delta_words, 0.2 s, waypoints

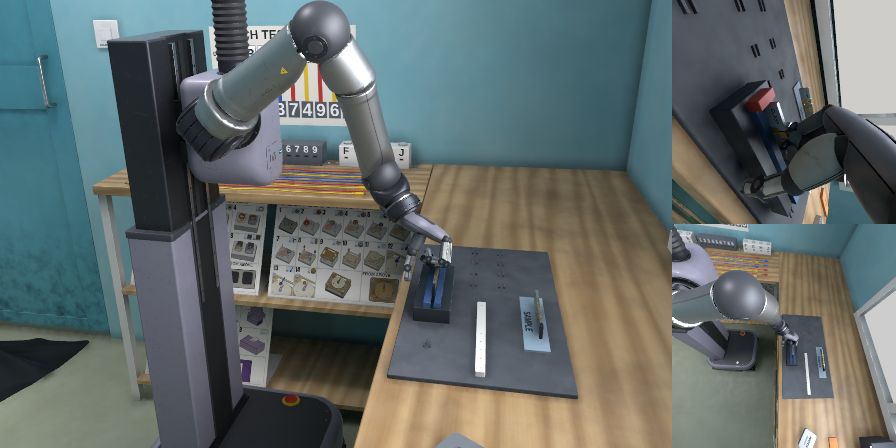R 155 495 995, -8 91 -42, 98 -1 -22, 19, tips 19 -1 105, 16 25 68, 5 37 62, -8 34 55. Base. Camera 537, -1 37 93, 100 3 0

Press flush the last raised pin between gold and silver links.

R left 1 down 5 tipleft 1 open 1t500500500i500501501m500500500r500500500 B500500500
